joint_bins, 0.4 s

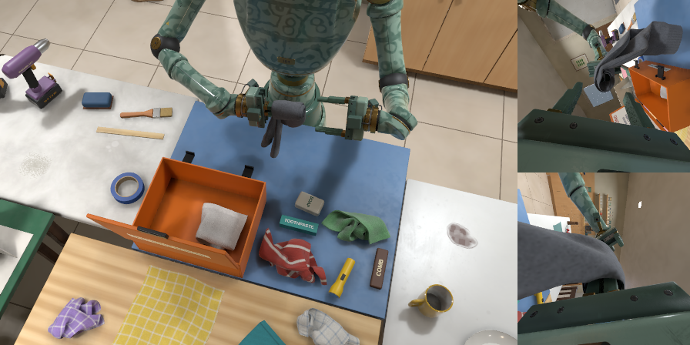R joints 49 29 -66 98 162 -36 166, 422 71 321, 0 99 14, -26 -14 96, 3. L joints 24 21 5 104 143 -116 -142, 424 158 337, 0 -99 -14, 58 12 -81, 75. Torso joints 410. Base. Camera 1177 200 1368, -46 -14 -88, -25 97 -2

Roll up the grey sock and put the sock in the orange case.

128 128 128 128 128 128 128 1 127 117 122 133 113 133 127 173 128 128 128 128
